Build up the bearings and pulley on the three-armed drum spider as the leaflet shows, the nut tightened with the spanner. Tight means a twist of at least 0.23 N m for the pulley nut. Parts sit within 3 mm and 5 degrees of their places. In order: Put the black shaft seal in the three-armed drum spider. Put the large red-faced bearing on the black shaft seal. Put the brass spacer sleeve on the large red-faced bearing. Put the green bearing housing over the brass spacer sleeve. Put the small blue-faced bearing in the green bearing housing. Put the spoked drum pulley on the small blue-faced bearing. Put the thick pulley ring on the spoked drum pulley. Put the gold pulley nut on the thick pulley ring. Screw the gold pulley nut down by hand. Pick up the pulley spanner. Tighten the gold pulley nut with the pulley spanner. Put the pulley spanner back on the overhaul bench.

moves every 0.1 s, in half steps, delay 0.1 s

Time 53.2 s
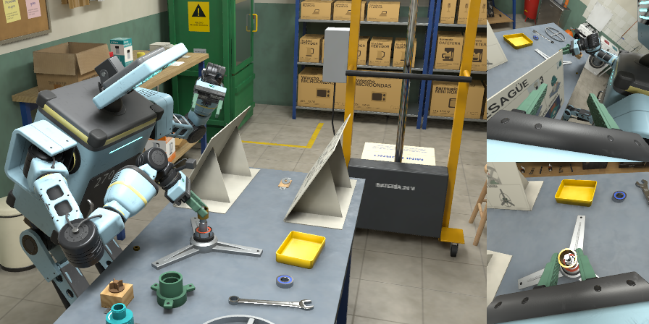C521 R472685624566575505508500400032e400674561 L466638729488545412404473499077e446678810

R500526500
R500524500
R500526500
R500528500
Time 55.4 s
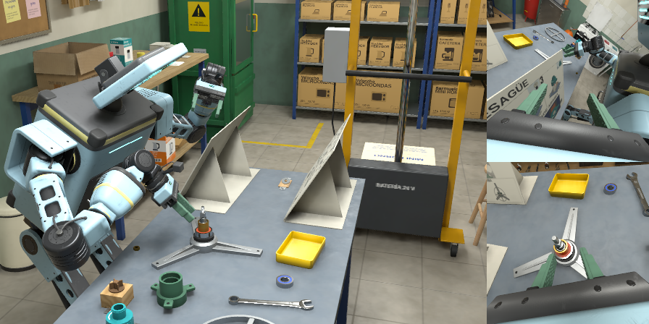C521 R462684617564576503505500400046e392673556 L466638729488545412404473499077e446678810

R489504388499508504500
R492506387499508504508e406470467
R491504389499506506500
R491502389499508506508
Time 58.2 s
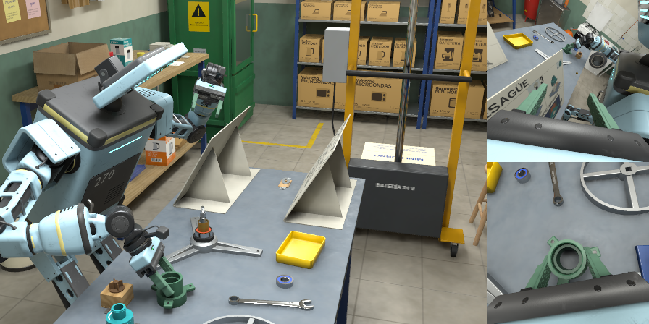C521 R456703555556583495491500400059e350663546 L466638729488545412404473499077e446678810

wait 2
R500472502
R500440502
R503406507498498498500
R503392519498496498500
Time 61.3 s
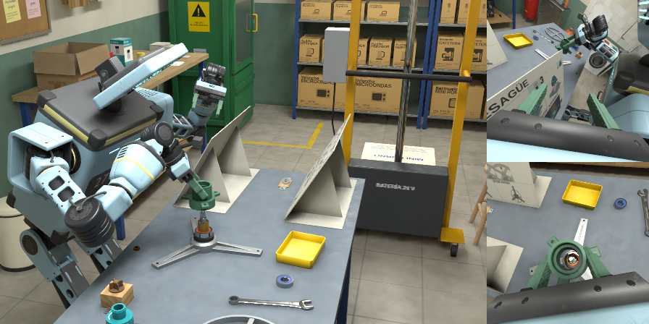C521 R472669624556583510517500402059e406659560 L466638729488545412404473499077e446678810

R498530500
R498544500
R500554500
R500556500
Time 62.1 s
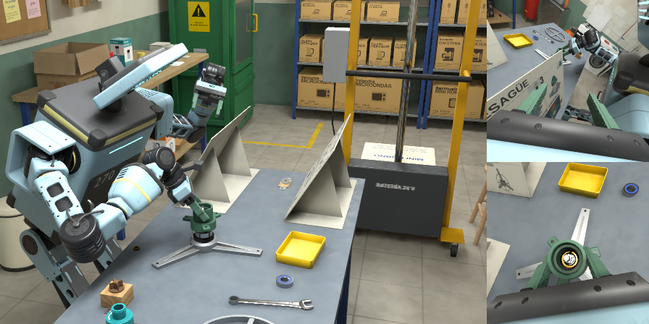C521 R472687624556582510517500402059e401670560 L466638729488545412404473499077e446678810

R498520500
R498522500
R500522500
R498522500
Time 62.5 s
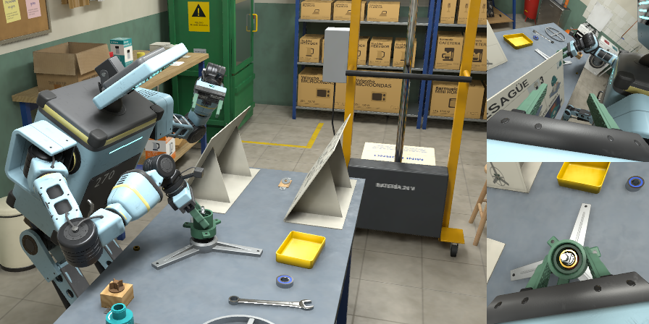C521 R472692624556582510518500402059e399673560 L466638729488545412404473499077e446678810

R498510500
hold
hold
R500502500500500502513
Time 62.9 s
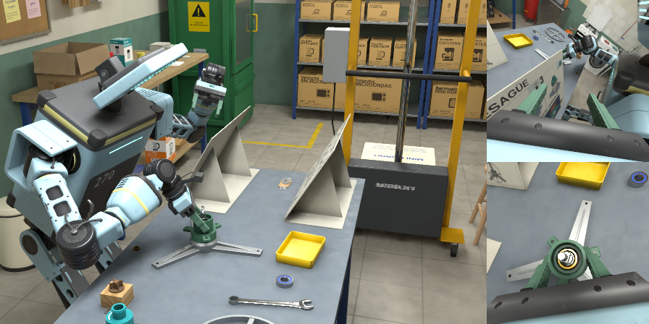C521 R472695624556582510517500402059e398675560 L466638729488545412404473499077e446678810

R500500500
hold
hold
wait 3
R484478497
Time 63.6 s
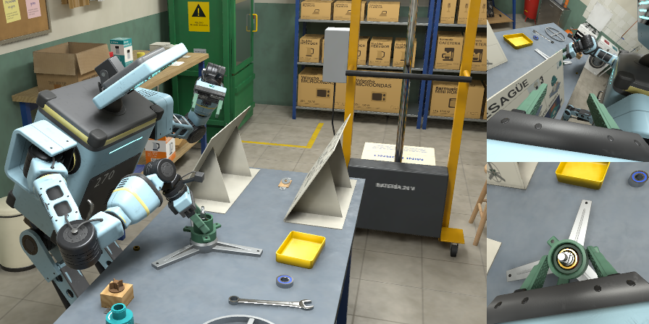C521 R472695624555583510517500402072e398674560 L466638729488545412404473499077e446678810

R475456494e494472487
R489444494500506498500e509464494
R519444497500512498500
R561468501500514498500
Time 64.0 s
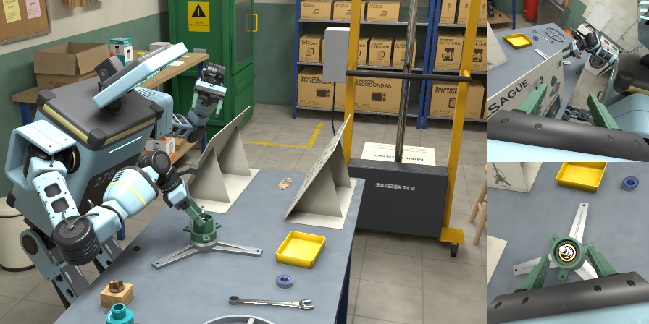C521 R469687623556582509516500401072e398670558 L466638729488545412404473499077e446678810

R595496503500514498500
R610512497500512498500
R610512487501512496496
R606514472501514496500
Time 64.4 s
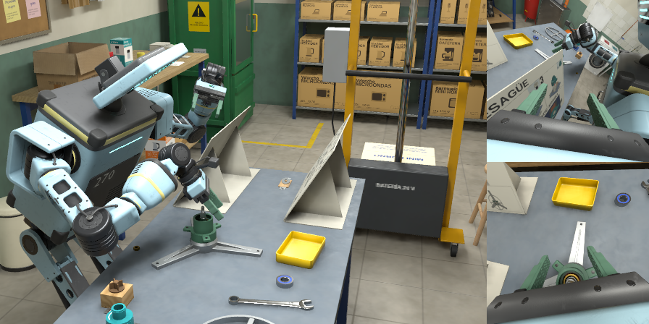C521 R487684622557582503506500400072e410668565 L466638729488546412404473499077e446678810

R603516459499514496500
R595516444499514496500
R587514430499516496495
R576514416501516494500
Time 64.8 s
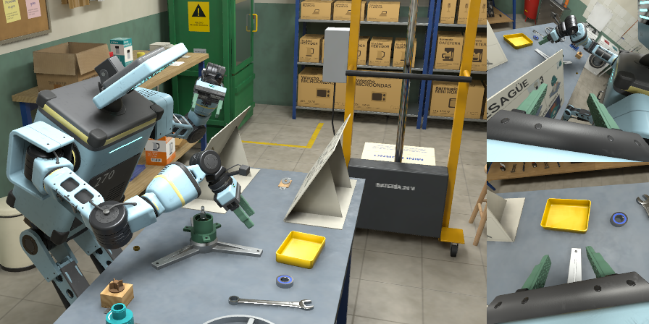C521 R509687614559581497495500400068e417667572 L466638729488546412404473499077e446678810

R565516408501514494497
R554516400499514496500
R545514396499514496500
R534514398499512496500
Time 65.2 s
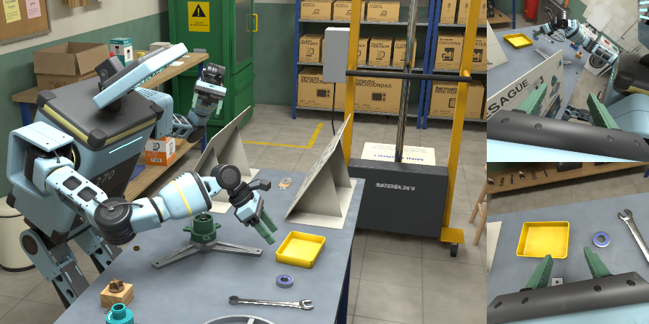C521 R523691594560579491484500401060e419665574 L466638729488546412404473499077e446678810

R525518407499510496500
R516524430498510498500
R510528455498508498500
R504524478498506498500
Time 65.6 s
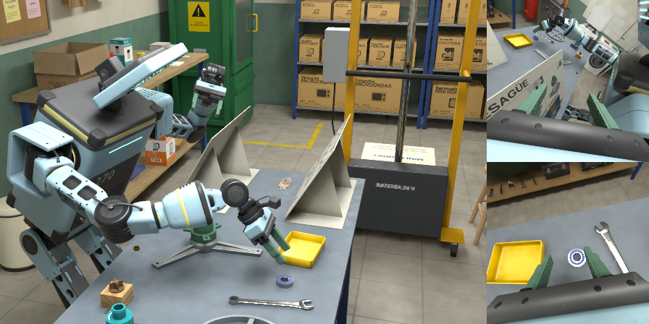C521 R529695575561578485476500403060e420664574 L466638729488546412404473499077e446678810

R500520490
R501510496
hold
hold
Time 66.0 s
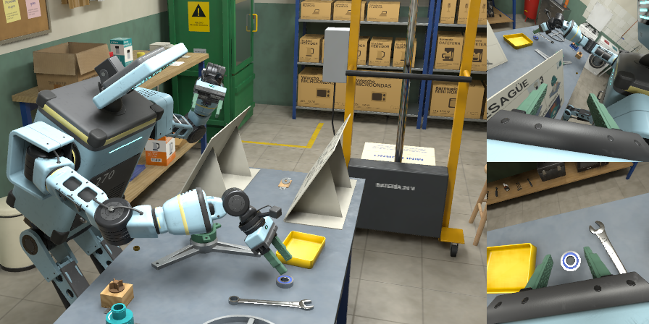C521 R529699572561577483474500404060e419666575 L466638729488545412404473499077e446678810

R502516502
R502530502
R502534502
R502526500
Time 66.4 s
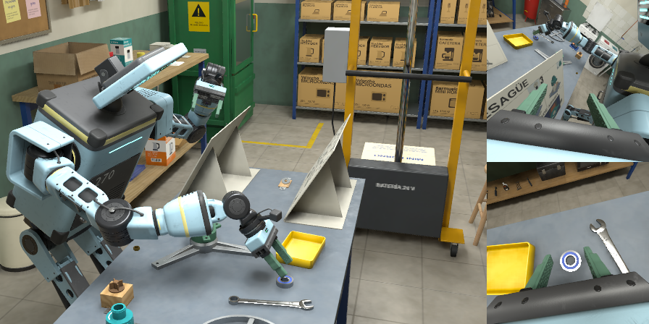C521 R529702573561577483474500404060e419667575 L466638729488545412404473499077e446678810

R502522500
R500520500
R500520502
R500516500
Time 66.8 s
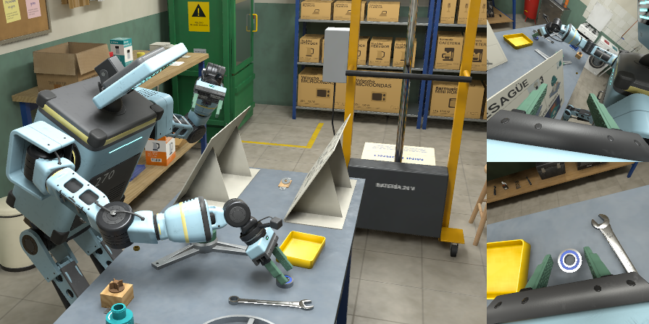C521 R530707573561577483474500404060e419670576 L466638729488545412404473499077e446678810

R500508500
R500502500
R500500500500502500472
hold
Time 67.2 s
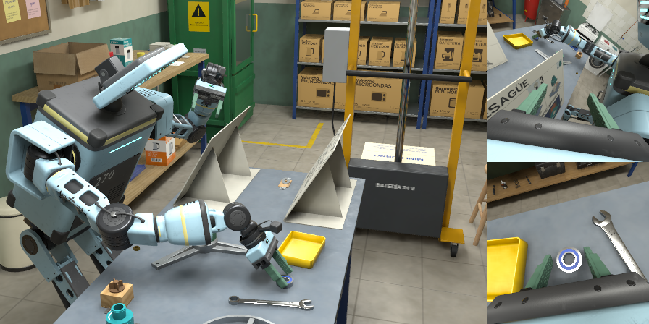C521 R530709573561577483474500404060e419671577 L466638729488545412404473499077e446678810

R500500500500500500500
hold
hold
hold
R488478510500492500500
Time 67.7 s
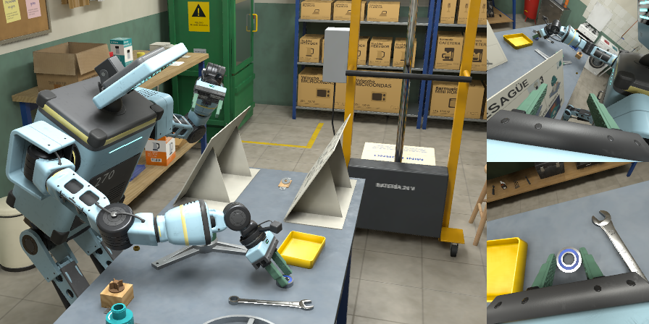C521 R530709573561577483473500404045e419671577 L466638729488545412404473499077e446678810

R473456524500486500500
R454446541500484500500
R437448556500484500500
R428450562500484500500
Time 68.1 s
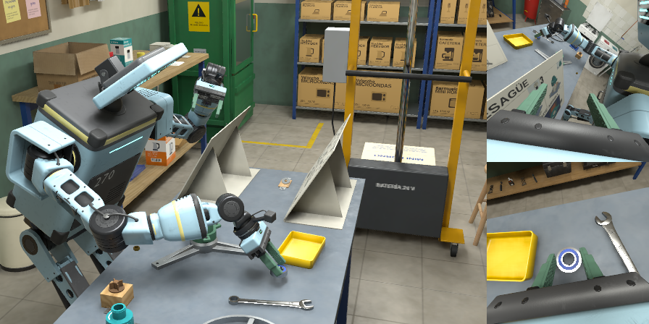C521 R524702578562577488481500402045e415670571 L466638729488545412404473499077e446678810

R428450562502482500500e462486461
R428452562502482502500e467486468
R428452562500484502500e474488475
R428452562500484500500
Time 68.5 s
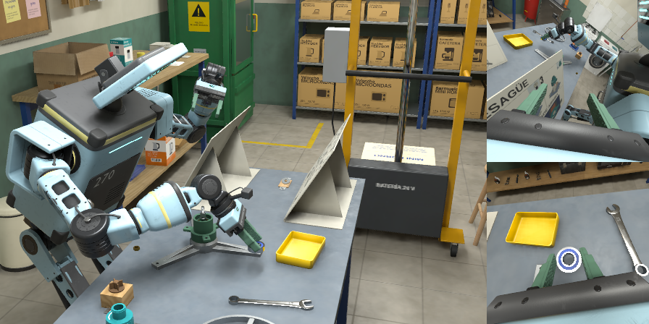C521 R509691591563577496493500400045e406668563 L466638729488545412404473499077e446678810

R428450562500484500500
R428452562500484502500
R428452564500484502500
R428452564500484500500
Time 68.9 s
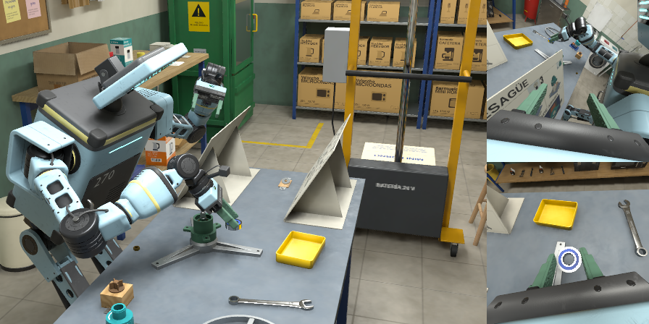C521 R494681605563577503505499400045e402666559 L466638729488545412404473499077e446678810

R428452561500484500500
R433458557502484502500
R442470551502486502500
R459492537500488500500
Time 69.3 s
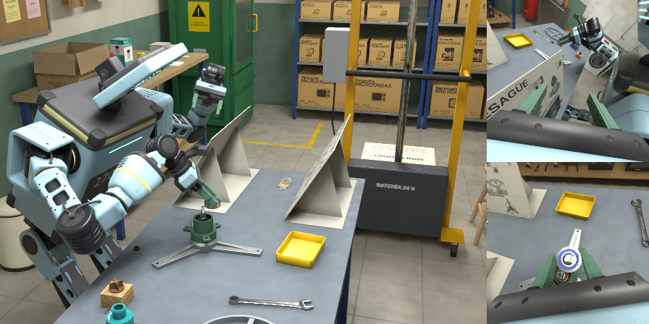C521 R479671618563577510517500401045e402662558 L466638729488545412404473499077e446678810

R473512524500490500500
R486520512500492500500
R495518505e490504496
hold
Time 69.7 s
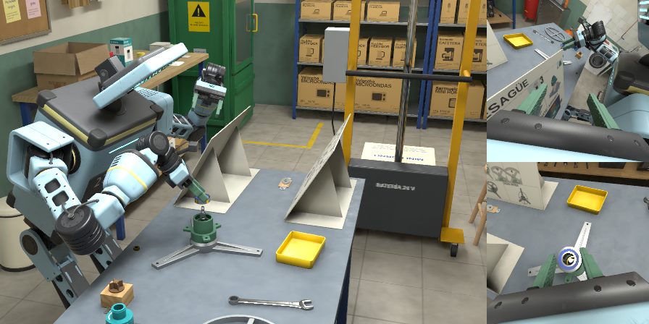C521 R472672624562577515524500403045e401663558 L466638729488545412404473499077e446678810

hold
hold
hold
R502510498
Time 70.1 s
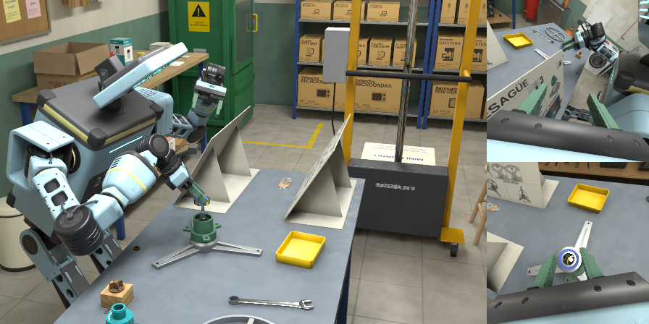C521 R472673624561577515525500403045e400663557 L466638729488545412404473499077e446678810

R503518496
R503520496
R500518498
R500526500
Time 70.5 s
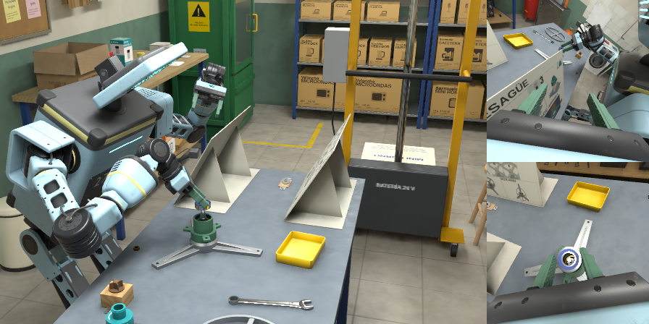C521 R473677624561577515525500403045e399665557 L466638729488545412404473499077e446678810

R500534500
R500532500
R500526500
R500522500
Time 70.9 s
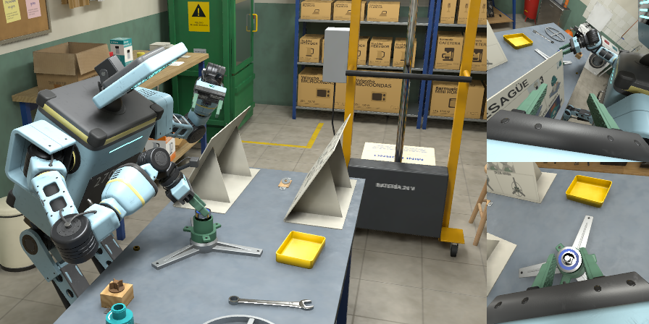C521 R473683624561577515525500403045e397669557 L466638729488545412404473499077e446678810

R500520500
R500514500
R500504500
hold
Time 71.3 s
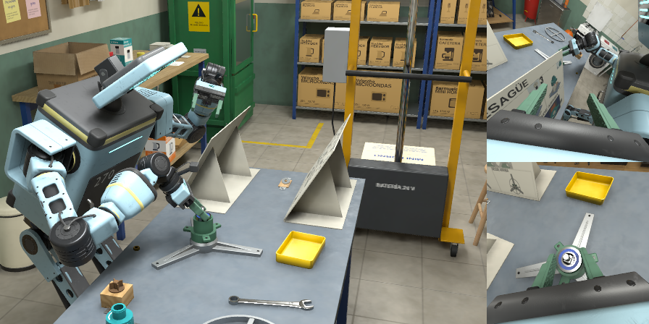C521 R473687624562577516525500403045e396671557 L466638729488545412404473499077e446678810

hold
R500502500500500502511
R500500500
hold
R500500500
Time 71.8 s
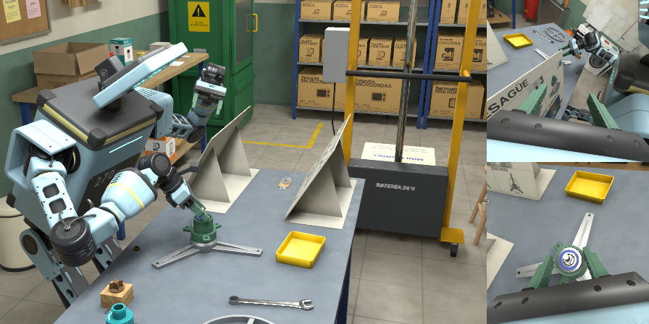C521 R473687624561578516525500403056e396671557 L466638729488545412404473499077e446678810

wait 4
R500492500
R500484500500500500472
R500486500
hold
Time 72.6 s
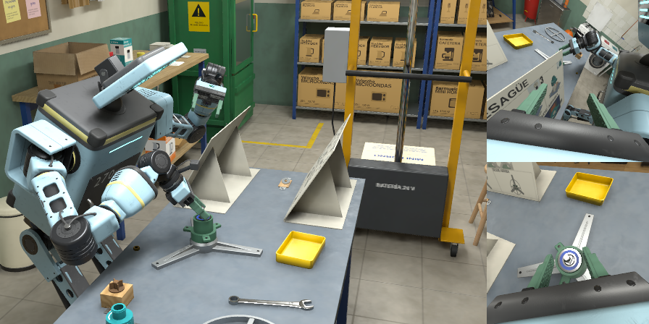C521 R472685624561578516525500403048e396670557 L466638729488545412404473499077e446678810

hold
R500502500
R500506500
R500512500
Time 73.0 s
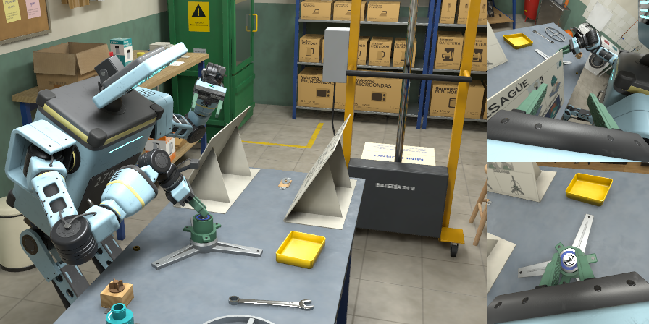C521 R472685624561578516525500403028e397670557 L466638729488545412404473499077e446678810

R500514500
R500512500
hold
hold
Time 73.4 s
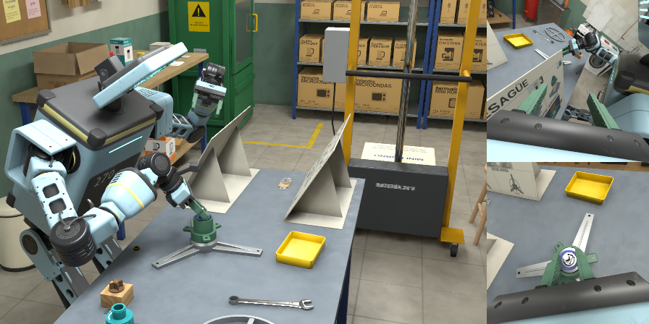C521 R473686624562577516525500403028e396671557 L466638729488545412404473499077e446678810

hold
R489484496
R479462490
R476452465500508500500
R479462435500514502500
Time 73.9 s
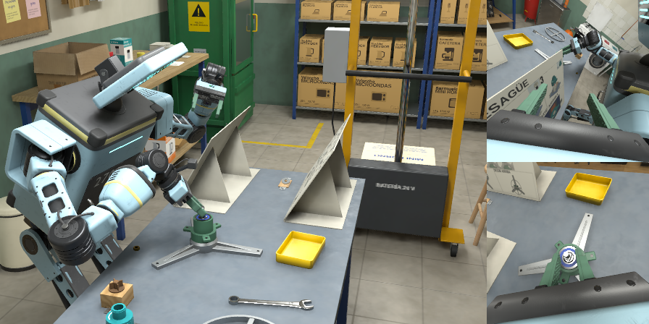C521 R470682623561577516525500403028e395669556 L466638729488545412404473499077e446678810

R497484412500516502500e447476468
R516506397500514502500
R523518392500512502500
R525520391500512502500
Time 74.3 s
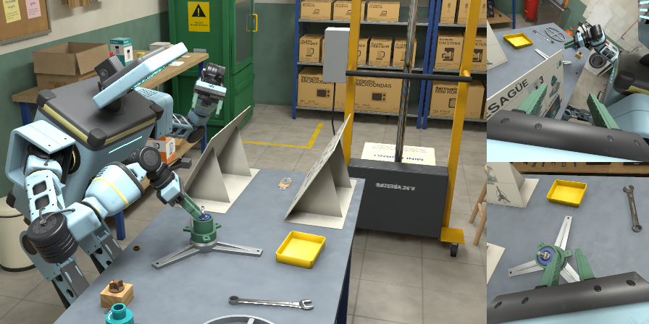C521 R469678605562578509514500401028e385664550 L466638729488545412404473499077e446678810

R525520391500514502500
R525518393500514502500
R525520393500512502500
R525520393498512502500
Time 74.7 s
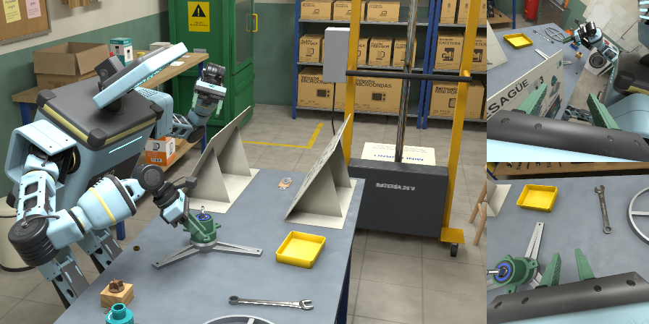C521 R474683582561579503504501400028e376664548 L466638729488545412404473499077e446678810

R523518392498514500500
R523518392500514500500
R525520393500512502500
R525520393500512502500
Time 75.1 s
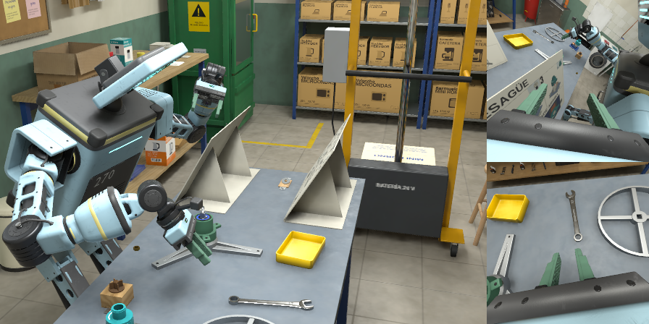C521 R479687558560580497495500400028e373665547 L466638729488545412404473499077e446678810

R525518393500514502500
R525518393500514500500
R527518393500514500500
R525520395500512502500
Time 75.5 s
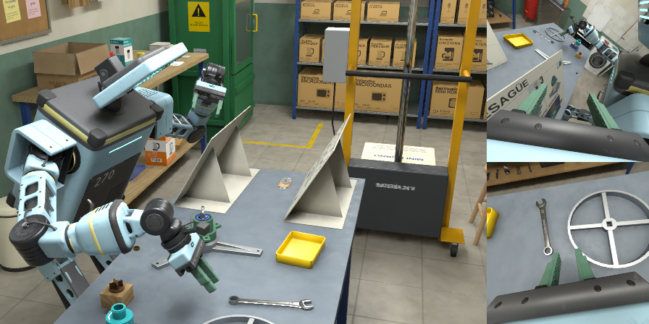C521 R484691534558581492486501401028e378665548 L466638729488545412404473499077e446678810

R523518403498512502500
R522518412498512500500
R518520432498512500500
R512520455500510502500
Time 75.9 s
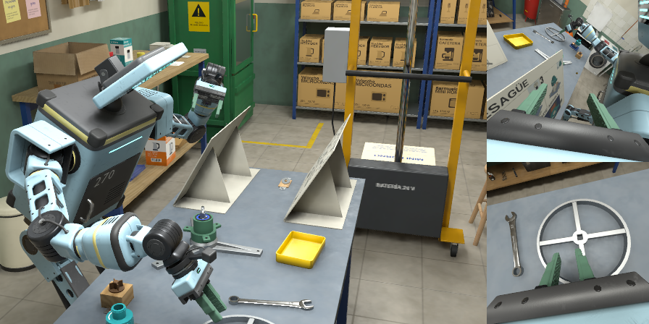C521 R488696513556582487477500403028e388663551 L466638729488546412404473499077e446678810

R506516475500506502500
R504514489498506500500
R503510496
hold
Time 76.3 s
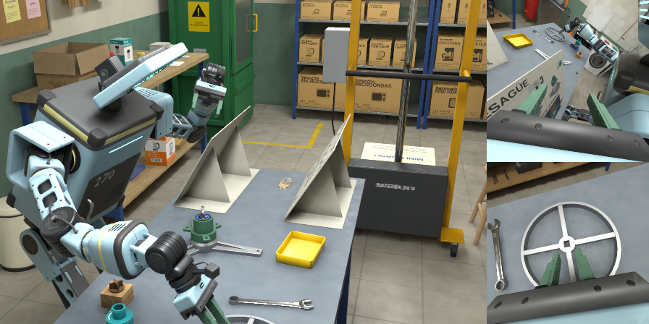C521 R490700506555582484472500404028e393662554 L466638729488546412404473499077e446678810

hold
hold
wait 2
R502500500
hold
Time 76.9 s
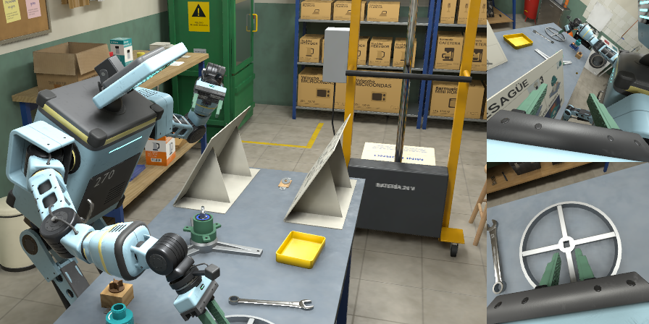C521 R490701506555582483471500404028e393663554 L466638729488545412404473499077e446678810

hold
hold
R500512502
R500526502
R500530502
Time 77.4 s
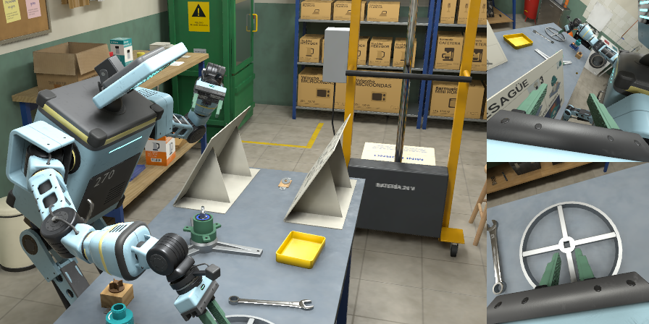C521 R490701506555582483471500404028e394663554 L466638729488545412404473499077e446678810

R502524502
R500522500
R500524500
R500524500
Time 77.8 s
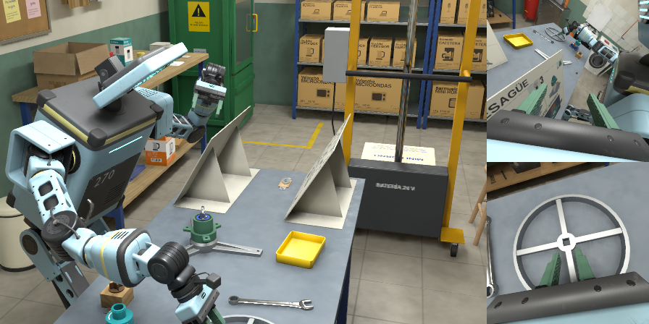C521 R490707506555582483471500404028e394665554 L466638729488545412404473499077e446678810

R500520500
hold
R500502500
R500500500500498500472
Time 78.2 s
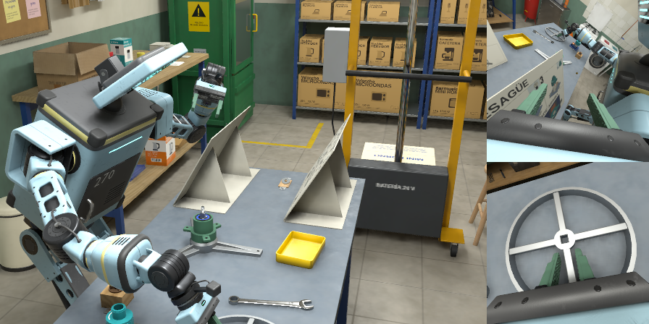C521 R490711506555582483471500404028e394667555 L466638729488545412404473499077e446678810

hold
hold
hold
hold
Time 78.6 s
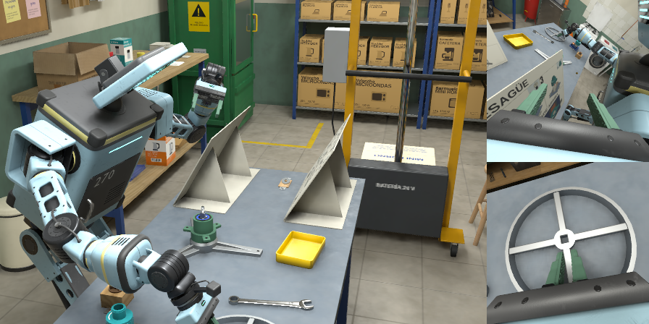C521 R490711506555582483472500404014e394667555 L466638729488545412404473499077e446678810

hold
R500472502
R500440502
R499408506
R494396513
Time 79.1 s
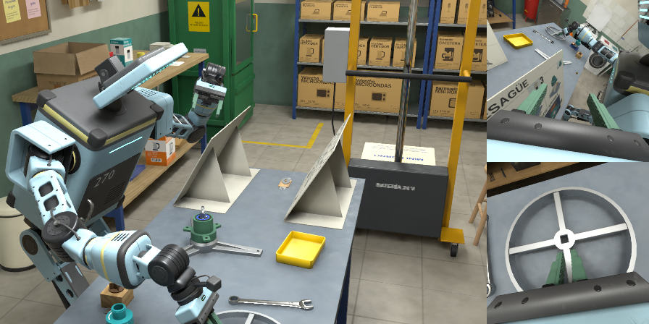C521 R490706506555582484472500404014e394665554 L466638729488546412404473499077e446678810

R492392523
R489398530
R483410548500498500500
R477420563500496500500
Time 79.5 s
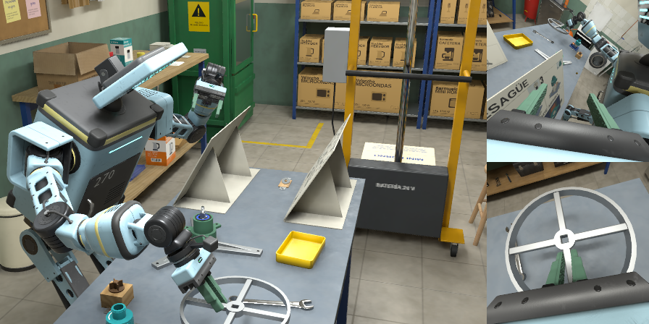C521 R489684511555582484472500404014e390657551 L466638729488545412404473499077e446678810

R474432579500496498500
R471440586500496498500
R470448590
R472452592e475488492
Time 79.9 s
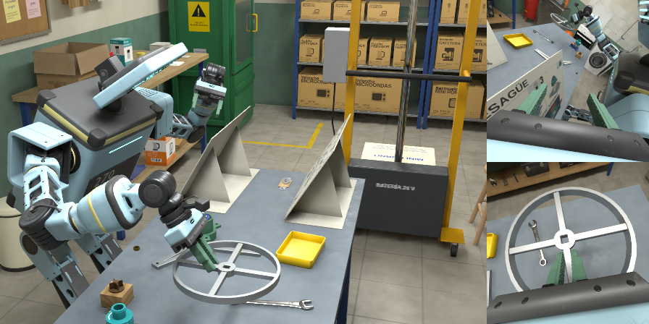C521 R483669527555582485474499404014e384654548 L466638729488545412404473499077e446678810

R473458595500496498500e483486493
R473464597e490492496
R472470599e500494500
R474472601e504490501
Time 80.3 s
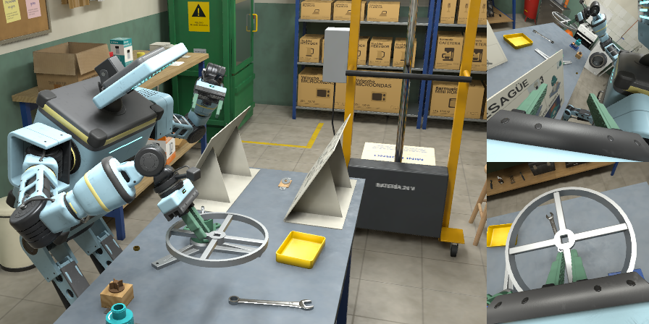C521 R477660547555582485475499403014e380652547 L466638729488545412404473499077e446678810

R476480603
R475488605
R477492606
R480500604
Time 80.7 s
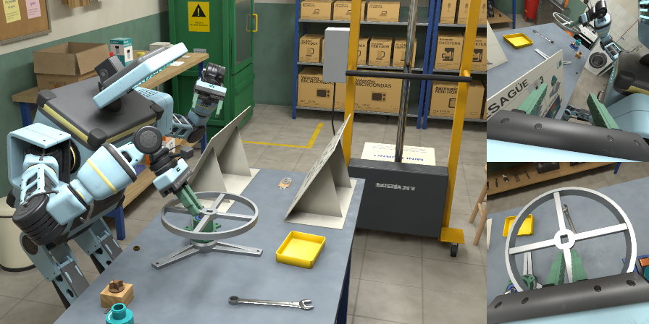C521 R472656569555582485475499403014e382650547 L466638729488545412404473499077e446678810

R482508604
R482514604500500498500
R482518604500502498500e547490520
R484524603e547476522
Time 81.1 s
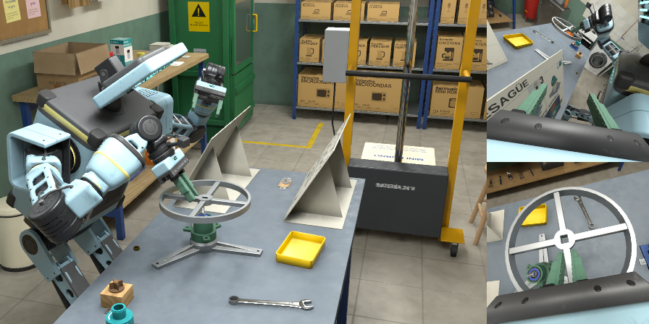C521 R468658591555582485475499403014e391650551 L466638729488546412404473499077e446678810

R484530601502502500500e546466524
R485534597e548464529
R487538585500502498500e547470533
R491538574e543476532
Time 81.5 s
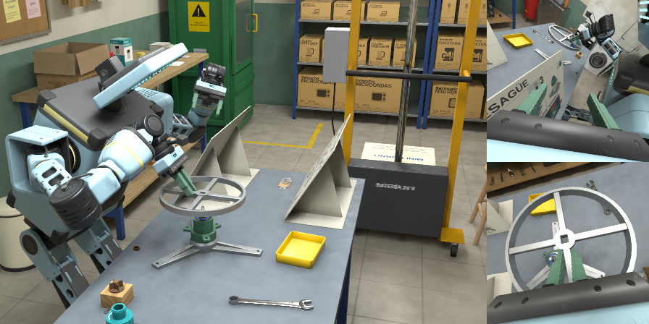C521 R465664613555582484473500404014e402644556 L466638729488546412404473499077e446678810

R493534554500500500500e532478526
R494528532500500500500e520494516
R497522516e511508508
R499514508e504508501
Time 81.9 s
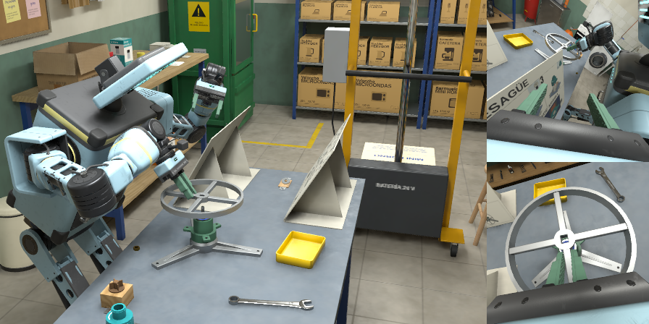C521 R464672625555582483472500404014e410640562 L466638729488545412404473499077e446678810

R500506502
hold
hold
R500504498498502498500
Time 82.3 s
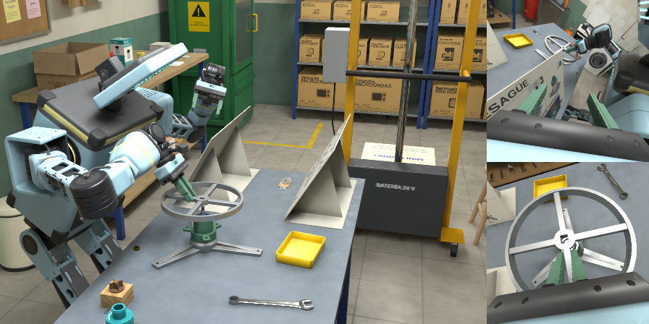C521 R463675626555582484472500404014e410641562 L466638729488545412404473499077e446678810

R500512498
R500516500
R498518500
R498522500
